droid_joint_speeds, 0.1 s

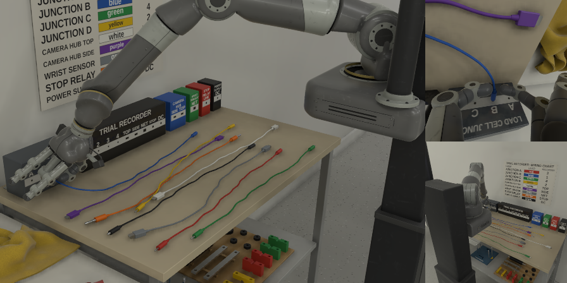R joints -36 73 0 64 -18 18 -48, 721 454 44, 40 21 -89, -6 98 20, 13, tips 0 -19 158, 30 123 158, 0 17 160, -30 125 157. Torso joints 944. Base. Camera -388 1323 761, 52 -76 -40, -82 -58 3

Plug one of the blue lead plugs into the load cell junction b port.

[0.00, 0.00, 0.00, 0.00, 0.00, 0.00, 0.00, 0.92, 0.000, 0.000, 0.000, 0.000, 0.000, 0.000, 0.000, 0.000, 0.000, 0.000, 0.000, 0.000, 0.000, 0.000, 0.000, 0.00]
